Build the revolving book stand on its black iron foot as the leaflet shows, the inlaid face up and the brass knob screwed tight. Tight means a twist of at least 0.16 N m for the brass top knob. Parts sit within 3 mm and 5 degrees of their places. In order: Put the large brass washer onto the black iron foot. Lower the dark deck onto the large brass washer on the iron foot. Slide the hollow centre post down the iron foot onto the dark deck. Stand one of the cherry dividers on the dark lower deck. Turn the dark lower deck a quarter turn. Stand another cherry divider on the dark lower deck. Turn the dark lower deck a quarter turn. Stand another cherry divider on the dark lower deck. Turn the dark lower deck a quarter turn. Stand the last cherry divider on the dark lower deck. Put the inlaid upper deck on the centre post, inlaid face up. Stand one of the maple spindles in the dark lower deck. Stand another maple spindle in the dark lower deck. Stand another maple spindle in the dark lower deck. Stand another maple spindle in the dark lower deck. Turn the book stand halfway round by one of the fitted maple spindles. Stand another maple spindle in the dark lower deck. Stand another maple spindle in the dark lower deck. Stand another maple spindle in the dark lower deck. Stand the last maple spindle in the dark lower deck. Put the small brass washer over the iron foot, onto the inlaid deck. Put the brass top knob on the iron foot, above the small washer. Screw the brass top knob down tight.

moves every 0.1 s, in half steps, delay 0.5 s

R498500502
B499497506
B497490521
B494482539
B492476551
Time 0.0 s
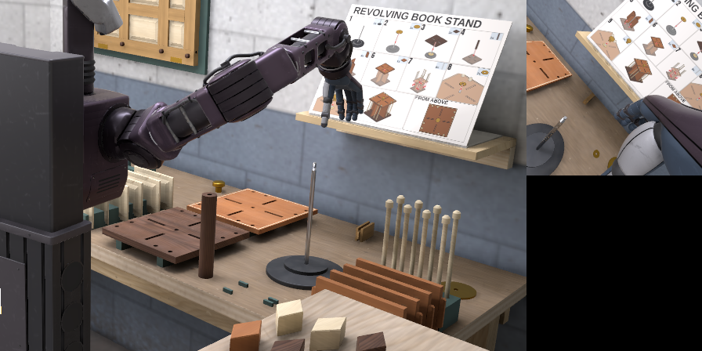C516 R542582646500600500549500587080t513490603i518589604m503590605r489590602l476588586e494558574

B492474554
B493478546
B496485531
hold
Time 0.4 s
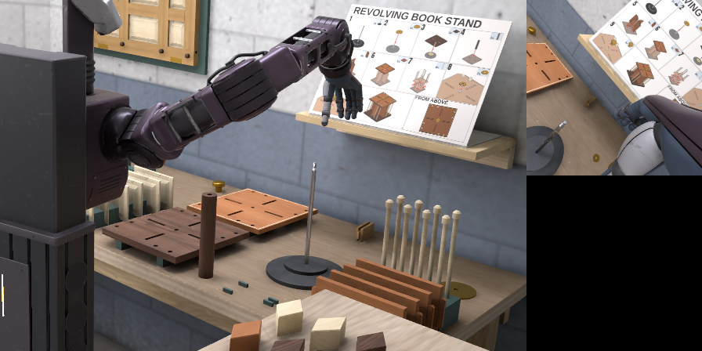C516 R543582651500600500543500590080t513490603i518589604m503590605r489590602l476588586e500558576

hold
hold
hold
hold
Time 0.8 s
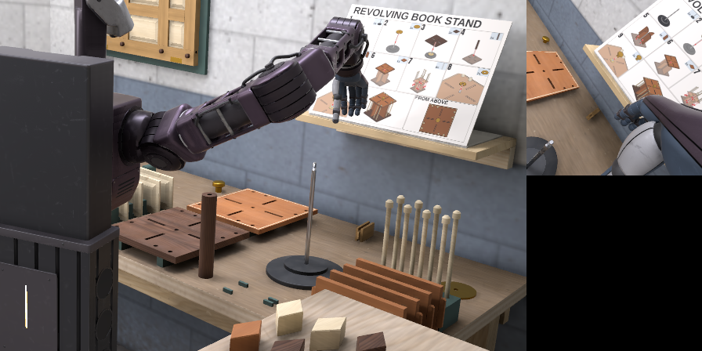C516 R547582662499600500531500595080t513490603i518589604m503590605r489590602l476588586e514558583

hold
hold
hold
hold
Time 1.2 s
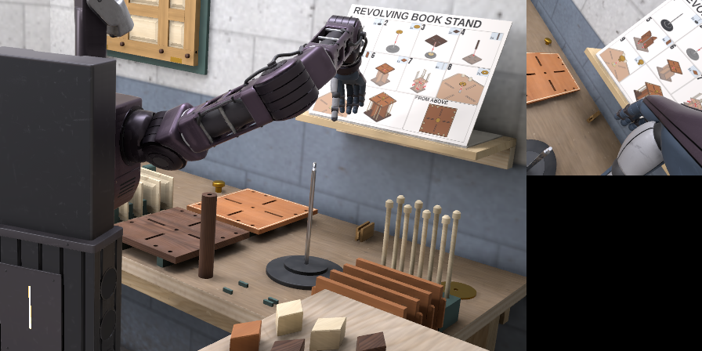C516 R546582663500600500531500595080t513490603i518589604m503590605r489590602l476588586e514558583

Ri499500500m500492500r500497501
Ri497500500m500471494r500480500l501490505
Ri496500500m501453476r501451484l504464503
Ri496500500m502458464r502449462l506447484
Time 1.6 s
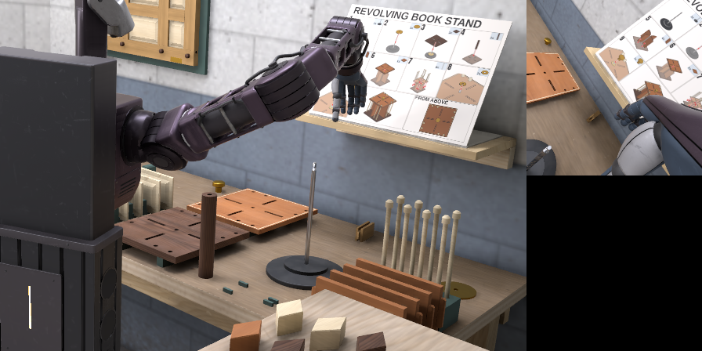C516 R547582663500600500531500595080t513490603i518589604m503590605r489590602l476588586e514558583

Rm502477467r502467457l505458462
Rr501490472l502482463
Rm500498493l500498479
Rm500500496
R502506504500502500500m500500497r500501496l500500497
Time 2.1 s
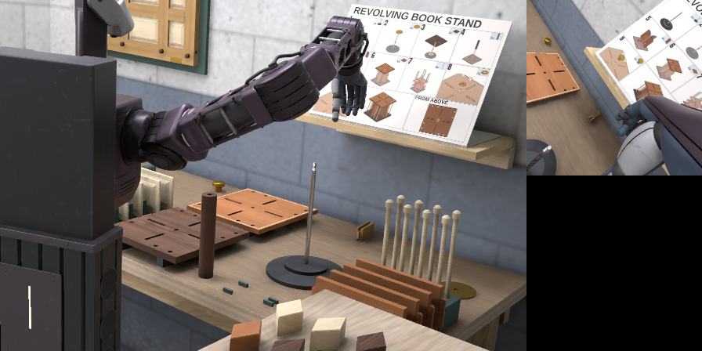C516 R547582663500600500531500595067t513490603i514589604m504550591r490553596l479563592e514558583

R513522509500506500500
R527544516500512500500r500500498
R542568525500518500500r500500499
R552584530502522498500
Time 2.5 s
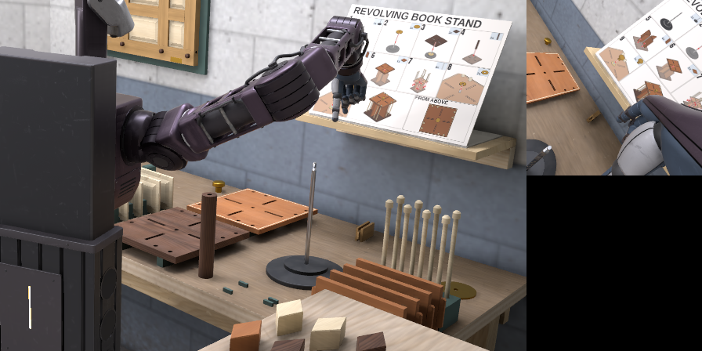C516 R547582663500600500531500595060t513489603i513588604m505536565r491533559l482533552e514558583

R559592534502526498500
R562594532502528498500t500507501i500494500
R562596532502532498500t500511498i500489495e529508542
R564594530502532498500t500512494i500488492
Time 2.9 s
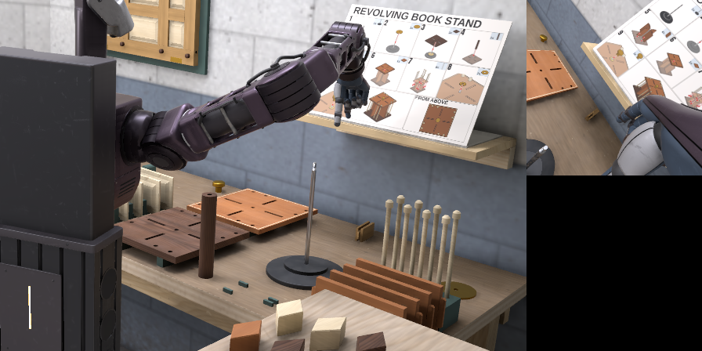C516 R550588664500600500536500593060t513489603i513588604m505537563r491533556l482533550e516559585

R564594530502536496500t500512488i500488487
R566594527502538496500t500511488i500494492
R566592525502538496500t500504494i500497495
R564588524504540496500t500503498i500501500
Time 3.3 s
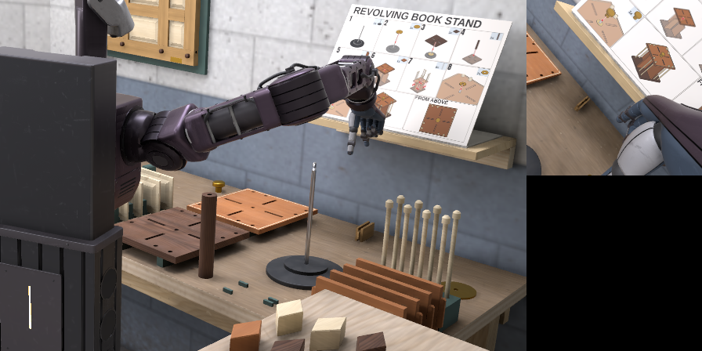C516 R562605670500600501551499586054t513493604i513584605m505537563r491533556l482533550e522562591

R560584522504542496500t500504500i501494498m500500499r500500499l501500499
R556578520504542496500t500502499i500500499m500500499r500501500l501500500
R553572514502542496500t500506499i501493498m500500499r500501499l500500499
R553568506502544496500t500499499i500501500m500500501r500500501l500500501e512680529
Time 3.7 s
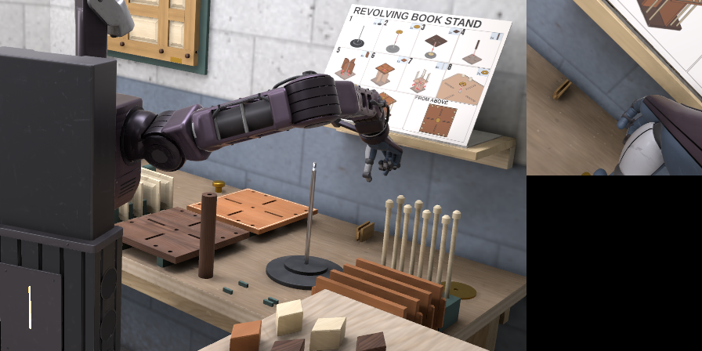C516 R575624676501600502570498571031t513509592i513569593m505537563r491533556l482533550e529568601

R548564499502546496500m500500501e499662540
R538558505504544496500
R530554502502542496500
R528548496502542496500
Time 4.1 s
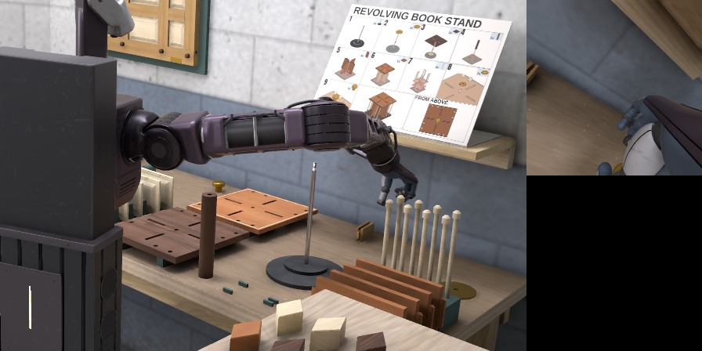C516 R587640680504600502586496550027t513512591i513567591m505537562r491534555l482533549e535588608

R527544490500542496500r500500499
R527540484500542496500
R523538478500542496500
R522534470502542498500
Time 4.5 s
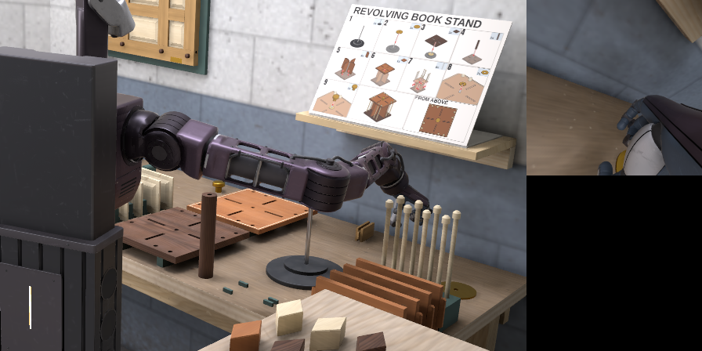C516 R596652680506600503597494523028t513511591i513567591m505537563r491534556l482533550e535613616

R523532460502542500500
R525528450500542502500
R530524438498540504500
R531520434498538506500
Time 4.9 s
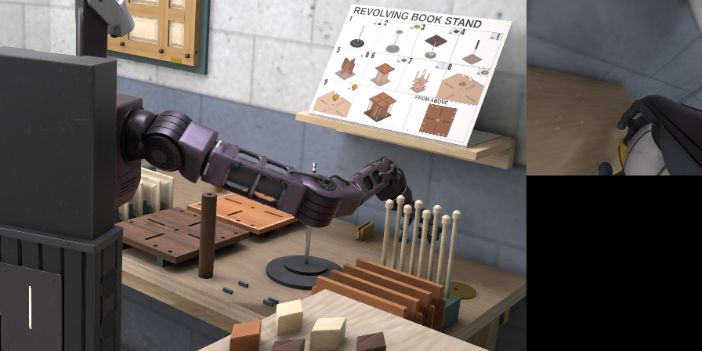C516 R602661678508600501600492496028t513511591i513567591m505537563r492534555l482533550e533620624

R530514442498530506500
R523510454498520504500
R510504475498510502500
hold
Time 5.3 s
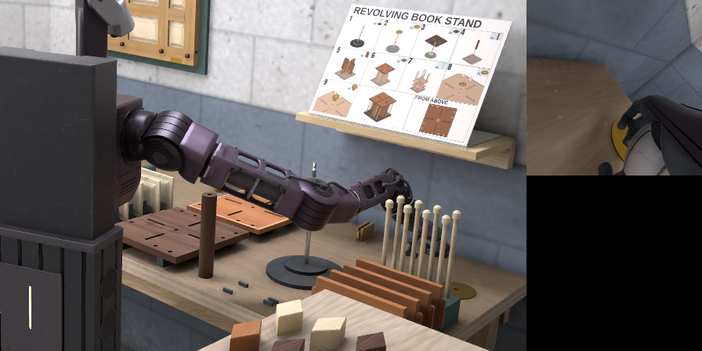C516 R607667670507600500594493468028t513511591i513567591m505537563r492534555l482533550e532622630

hold
hold
hold
hold
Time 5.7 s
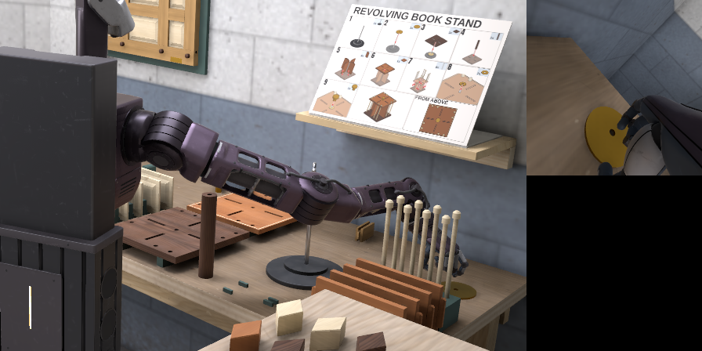C516 R612671659503600498587497451028t513511591i513567591m505537563r492534555l482533550e532620635

R496496498
hold
R496496498
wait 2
R500510500
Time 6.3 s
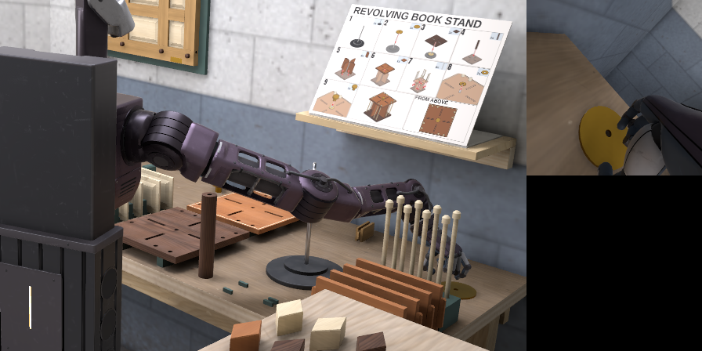C516 R612670659503600498587496451028t513511591i513567591m505537563r492534555l482533550e532620635

R502522498
R502528498502500500500
R500524498
R498520498
R498516498
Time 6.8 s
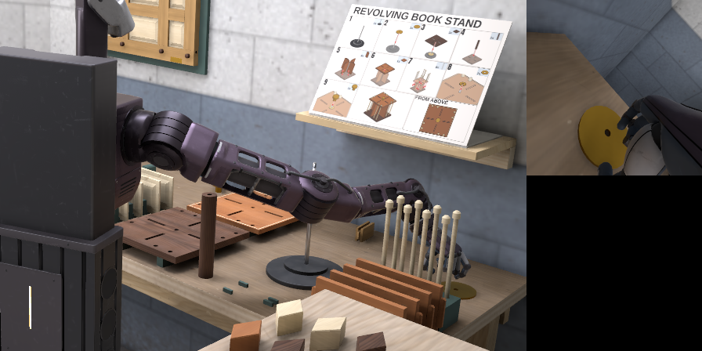C516 R612670658503600498587496451028t513511591i513567591m505537563r492534555l482533550e532620635

R496508500
hold
hold
Rt500504500i500496501
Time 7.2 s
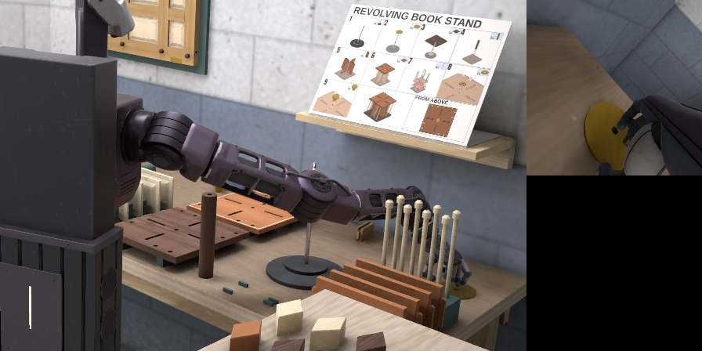C516 R613676658503600499587497451028t513511591i513567591m505537563r492534555l482533550e531621638

Rt500505500
Ri500495501
Rt501504500
Ri500500499
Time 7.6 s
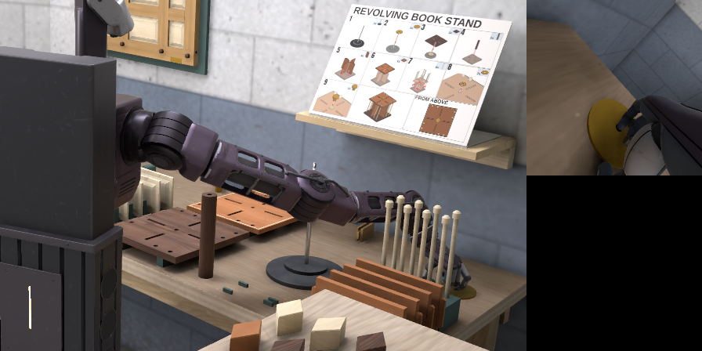C516 R613677658503600499587497451028t513511591i513567591m505537563r492534555l482533550e531621639

Ri500501500
Ri501495499m500500499
Ri501494499m500500498r500500499l500500499
Rt500502499i501493498r500501498l500500498
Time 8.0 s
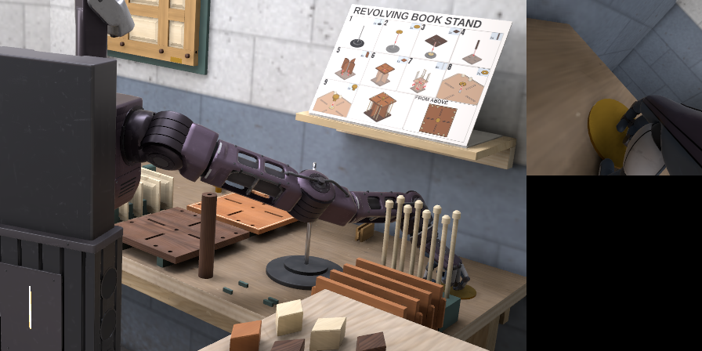C516 R613677658503600499587497451021t513516591i513563592m505537563r492534555l482533550e531621639

Rt500504499i501493498m500500498r500500498
Rt500506499m500500498r500500498l501500498
Ri501492498m500500498r500500498l501501498
Rt501507499m500500498
Rt501508498i501491497m500500498l500501499
Ri501490497r500501499l500500499
hold
Rt501510498i502489497m500500499r500501498
Ri502488496l500500499
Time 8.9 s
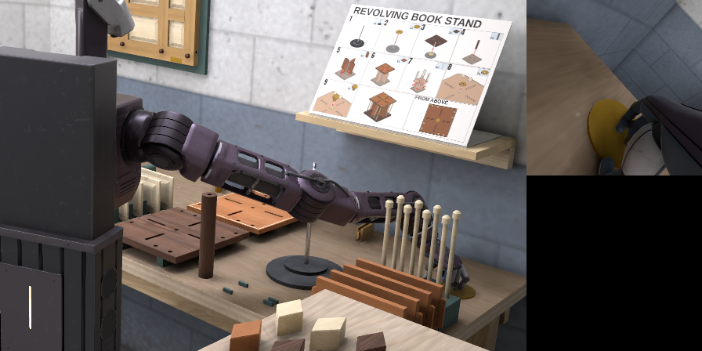C516 R613677658503600499587497451021t513516590i514562592m505537558r492534552l482534547e531621639

R498492500t501511497m500500499
R498484500t501512497i502487495m500500499
R498476500
R494470500t501513496i502486494m500500499r500500499l500501499
R484460507498492498500
R471452516494482498500t501515495i503485493m500501499
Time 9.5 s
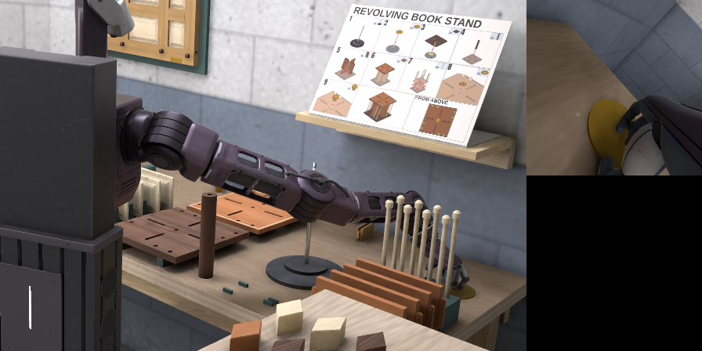C516 R613677658503600499587497451021t514516591i514562592m505537557r492535550l482534545e531621639

R454446529492470501500
R441442540490464501500t501516495i503483493m500501499r500501499l500500499e512472435
R433440547488460503500e518440443
R429442547488460505500t502517494i503482491m500500499r500501499e521420458
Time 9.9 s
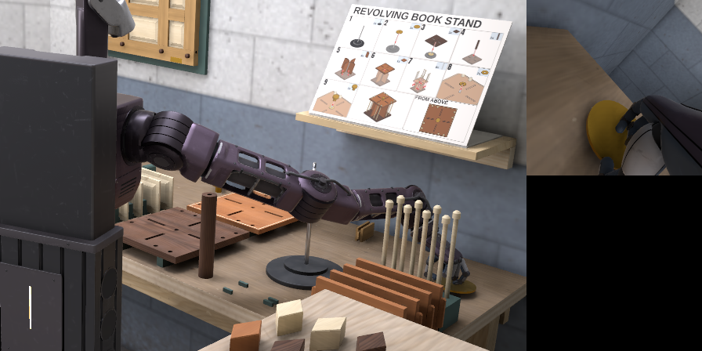C516 R612672659503600498588497452021t514516591i514562592m505537556r492535549l482534545e532621635

R433448543488464507500e516420475
R439454540490468507500e511432487
R444460536492472505500e510440495
R448462534492474505500e506448496
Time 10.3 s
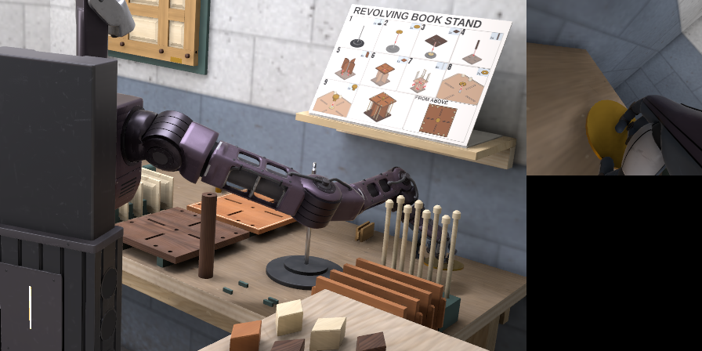C516 R603662666505600493596494473021t514516591i514562593m505538554r492536548l482535544e534616622

R452466529494476506500
R452468531494476506500
R448468534494474506500
R444464536494472506500
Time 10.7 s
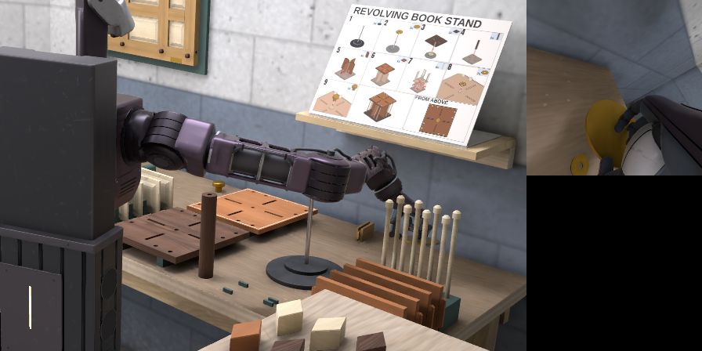C516 R591653674504599486600496495021t514516591i515562593m505538554r492536548l481535543e537602619

R439464538492472507500e499458512
R429462543492468507500
R419458548493464509500e497450520
R411462550495460508500e497458518
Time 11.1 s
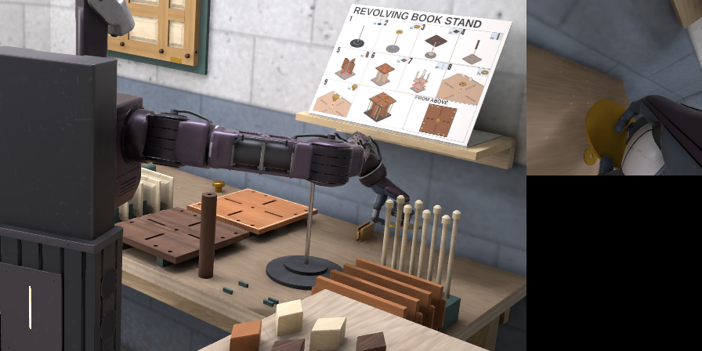C516 R581647680503598483599500512021t514516591i515562593m505538554r492536548l481535543e537596619

R409466550497460508500e497468518
R409474546499460510500e497480518
R407480545501458510500e497484516
R405486543503458510500e497486516
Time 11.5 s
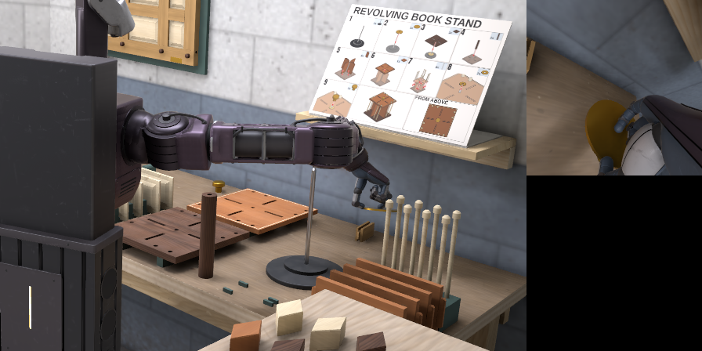C516 R568641688502598478594505533021t514516591i515562593m505538554r492536548l481535543e537587622

R404492539507460508500e497488516
R404498535509460507500
R406506529513460507500
R406514527515460507500
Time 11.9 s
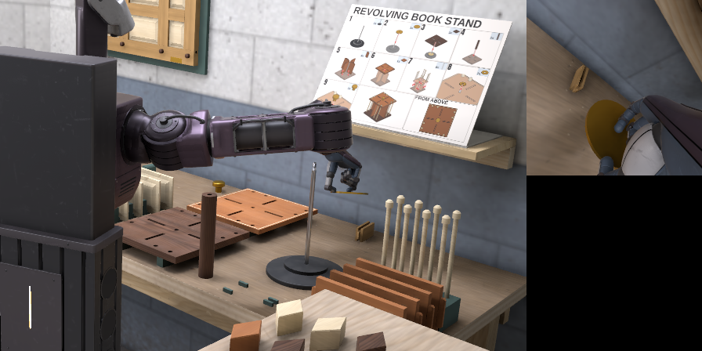C516 R551636697502597477581511557021t514516591i515562593m505538554r492536548l481535543e537582626

R405520523519462507500
R407524521520464505500t502518495i502481490m500500499r500500499l500501499
R413526516522466504500
R427524511520472505500
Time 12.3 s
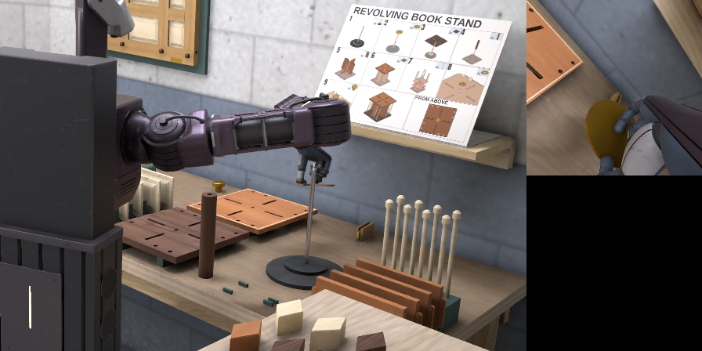C516 R533636704503598482562512577021t514516591i515562593m505538554r492536548l481535543e536580629

R444520508518480505500
R468512504510490503500
hold
hold
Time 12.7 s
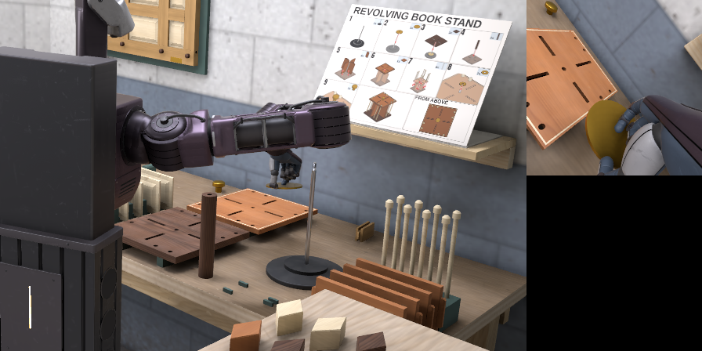C516 R515640709503600495541503591021t514516591i514561592m505538553r492536547l481535543e536582631

hold
hold
hold
R500498500502500500500
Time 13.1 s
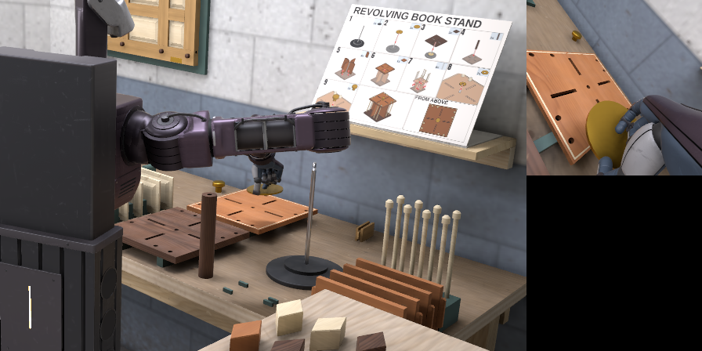C516 R508644710501600503532497595021t515516592i514561592m505538553r492536547l481536543e537584631

R500498502
hold
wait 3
R498492498e500498498
R498482498e500490498
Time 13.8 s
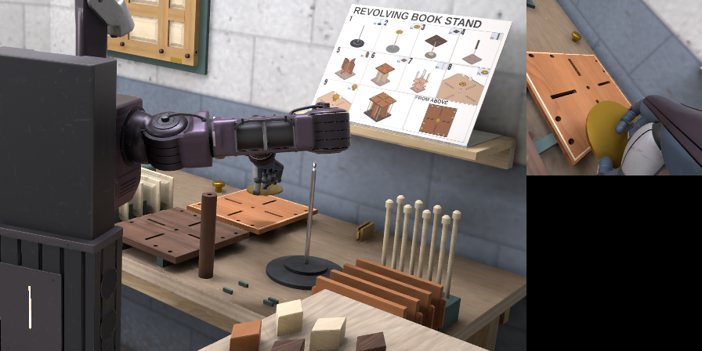C516 R508644710501600504533496594021t515516592i514561592m505538553r492536547l481536543e537585631

R498470500e500474498
R498460500e500464498
R498450500t501519493e500456498
R498442498e500450496
R498440500e500448496
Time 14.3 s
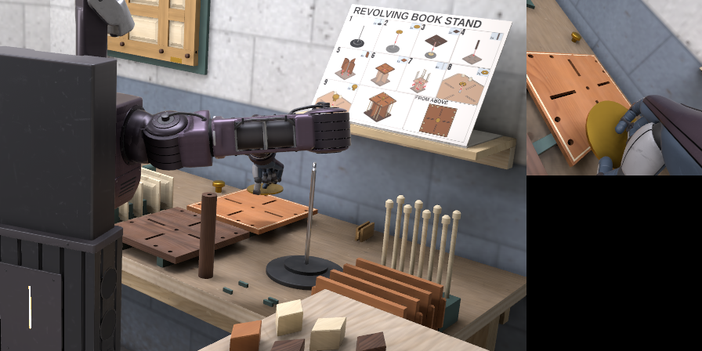C516 R508642710501600504533496594021t515516592i514561592m505538553r492536547l481536543e537584631

R496446500e500454498
R498450500e500456498
R498452498e500454498
R498450500e500452498
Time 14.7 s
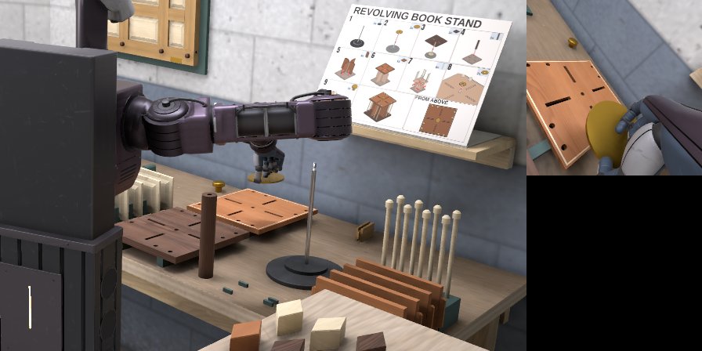C516 R508633710501600504533496594021t515516591i514561592m505538553r492536547l481536543e537576631

R496452500e500454498
R498458500e500460498
R498458498e500462496
R498460500e502464496
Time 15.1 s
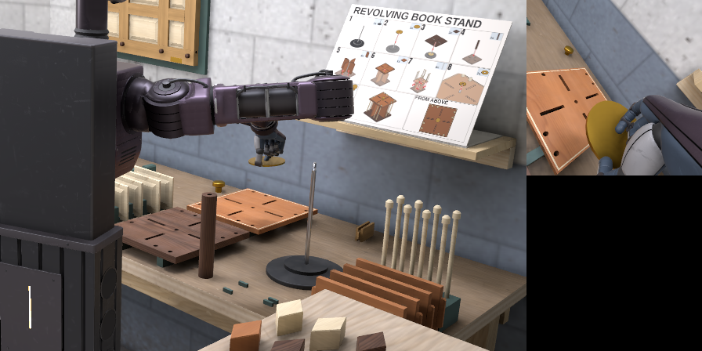C516 R508623710501600504532496595021t515516591i514561592m505538553r492536547l481536543e537566630

R498458500e500460498
R498458500e500462498
R498460500e500462498
R496458498e500462498
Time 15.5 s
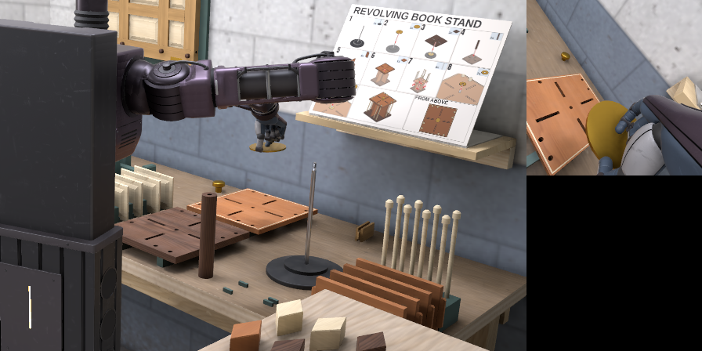C516 R508615710501600504532496594021t515516591i514561592m505538553r492536547l481536543e537558630

R498460498e500460498
R498454500e500458498
R498456500e500458498
R496456500e500460498
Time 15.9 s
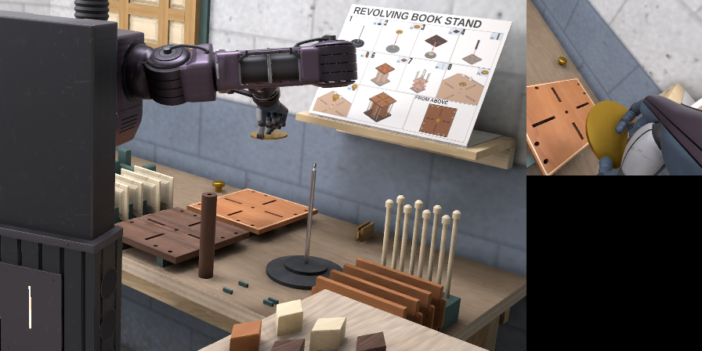C516 R508607710501600504532496595021t515516591i514561592m505538553r492536547l481536543e537550630

R496462498e500464498
R498460500t500519493e500462498
R498460500e500462498
R498460500e500464498
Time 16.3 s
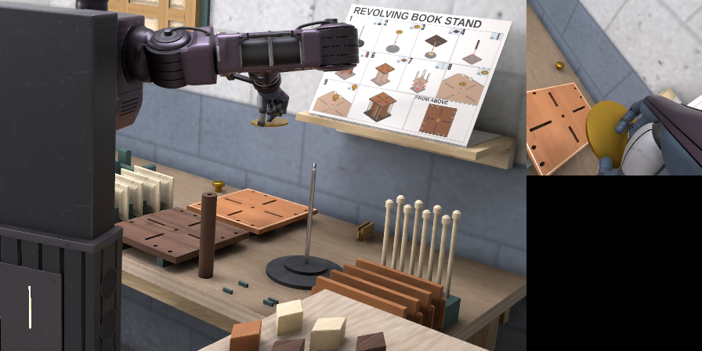C516 R509599710501600504533496594021t515516591i514561592m505538553r492536547l481536543e537542631

R496468498e502466498
R498480498e500474500
Re500488500
R498498500
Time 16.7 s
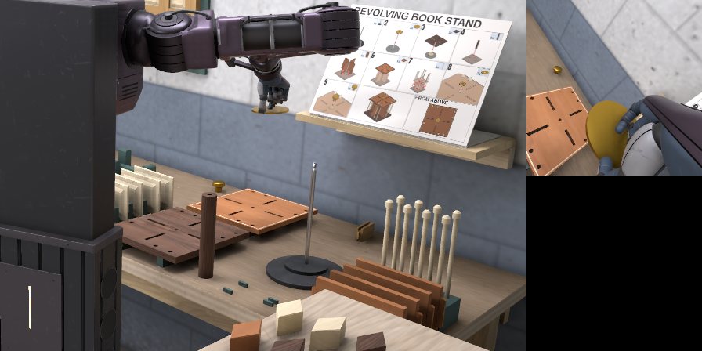C516 R508592710501600504533496594021t514516591i514561592m505538553r492536547l481536543e537534631

hold
hold
hold
B500502495
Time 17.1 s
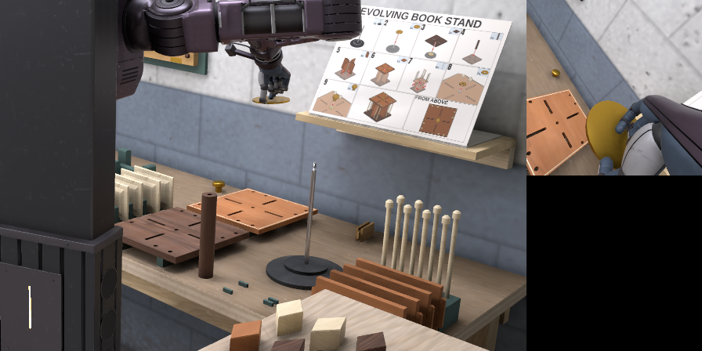C516 R508588710501600504532496595021t514516591i514561592m505538553r492536547l481536543e537529631

B498507486
B497512474
B496518462
B495523451
B494527442
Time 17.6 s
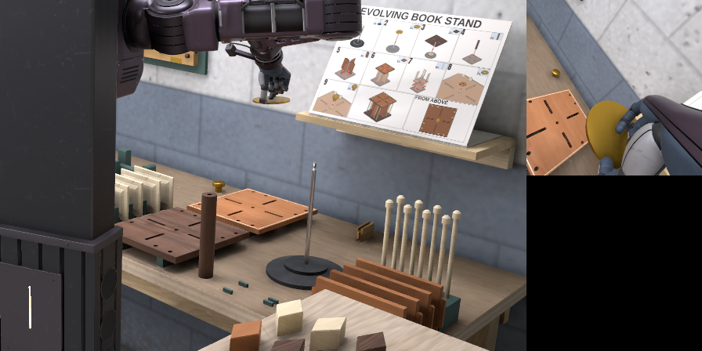C516 R509588710501600504533496594021t514516591i514561592m505538553r492536547l481536543e537529630

B494530435
B494533429
B493535425
B493537421
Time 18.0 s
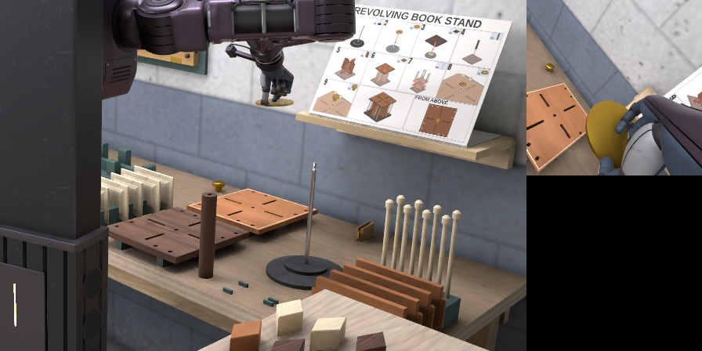C516 R510588700501600503543496590021t514516591i514561592m505538553r492536547l481536543e530529619

B493537421
B493536423
B494534427
B494531433
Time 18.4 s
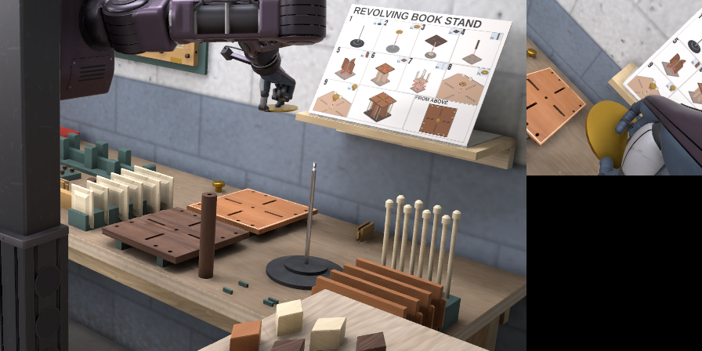C516 R511588681502600503561496579021t514516591i514561592m505538553r492536547l481536543e512529597

B494528440
B495524449
B496519459
B497514469
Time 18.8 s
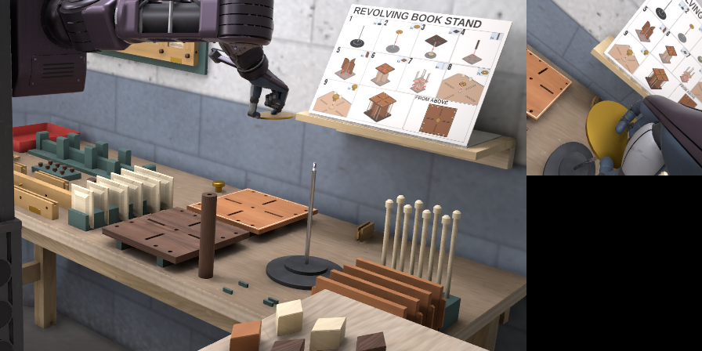C516 R506587660503600503577496563021t514516591i514561592m505538553r492536547l481536543e489529578

B498508481
hold
hold
hold
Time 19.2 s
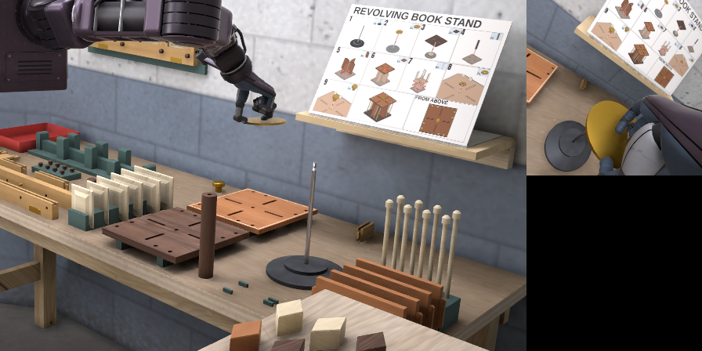C516 R500588647503600502586496550021t514516591i514561592m505538553r492536547l481536543e470529569

hold
hold
hold
hold
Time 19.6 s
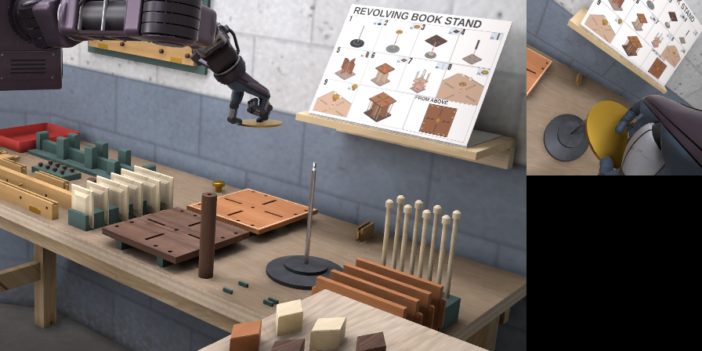C516 R499588644503600502588496547021t514516591i514561592m505538553r492536547l481536543e466529567

hold
R485514513500496500500
R468530526500490502500
R447552542500486502500
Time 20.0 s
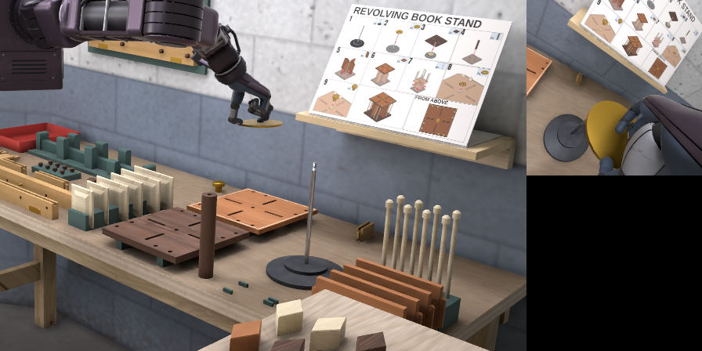C516 R499588645503600502588496548021t514516591i514561592m505538553r492536547l481536543e466529567

R435564551500484504500e531530542
R426574553498482504500
R421576552498482504500
R419576548500484502500
R417576544500486502500
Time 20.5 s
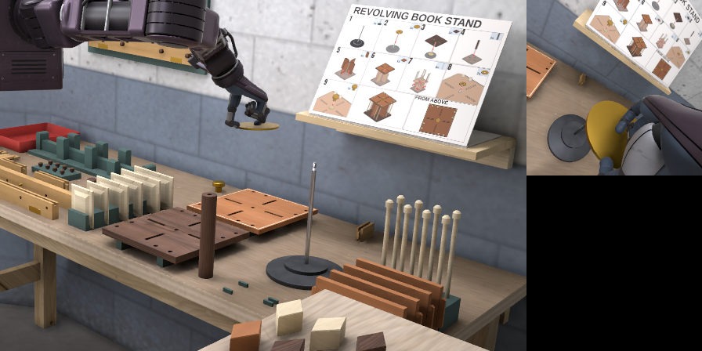C516 R496592647502600502586497551021t514516591i514561592m505538553r492536547l481536543e469530571

R417578540500486502500
R414582536500486500500e517570571
R416584532502486500500e507576568
R418586526502486500500e496582560
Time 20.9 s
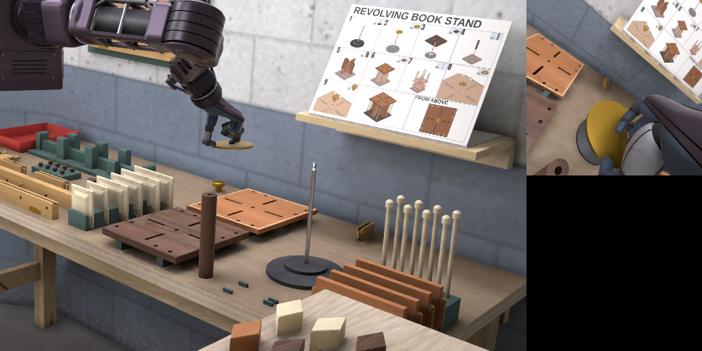C516 R482606657500600501579500561021t514516591i514561592m505538553r492536547l481536543e476539582

R421588522502488498500e486590551
R423594515502488498500e471600540
R427598513502490496500e459606519
R434598509502492496500e446604504
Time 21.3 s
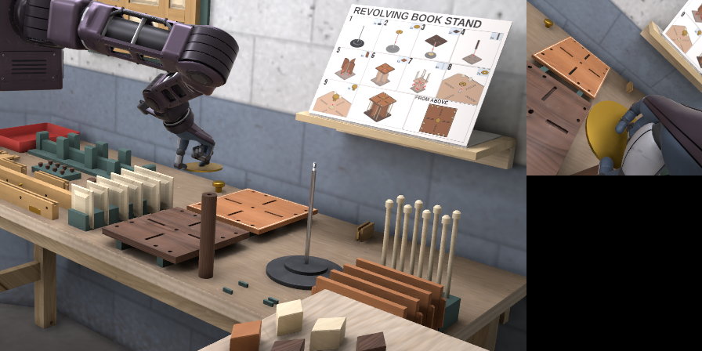C516 R466622665499600501573500568021t514516591i514561592m505538553r492536547l481536542e480552597

R444594504502494496500e444592500
R456590499502494496500e443578492
R474574500e455556491
R490556499e472534496
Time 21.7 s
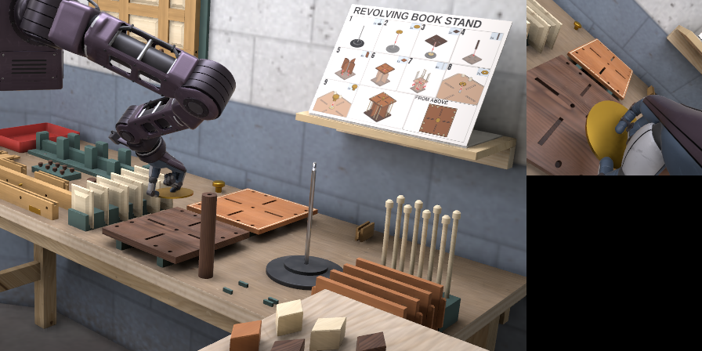C516 R451641669500600502568499574021t514516591i514561592m505538553r492536547l481536542e475572605

R498538500
R500526500
R500512500
hold
